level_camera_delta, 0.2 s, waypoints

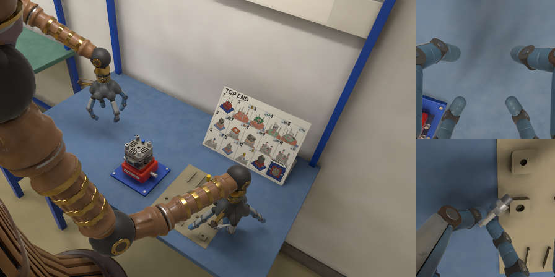R 165 1067 644, 0 100 0, -15 0 99, 7, tips 0 -12 179, 134 0 168, 0 15 179, -139 0 163. L -373 993 1160, 0 100 0, -63 0 78, 101, tips 0 60 179, 61 0 179, 0 -60 179, -60 0 179. Base. Camera 1108, 6 69 72, 100 -9 0

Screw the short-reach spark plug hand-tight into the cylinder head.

R496496500500500500493t500504498i506500495m500494497r500500500 L500500500500500500499t500500500i501500500m500500500r500500500 B500500500
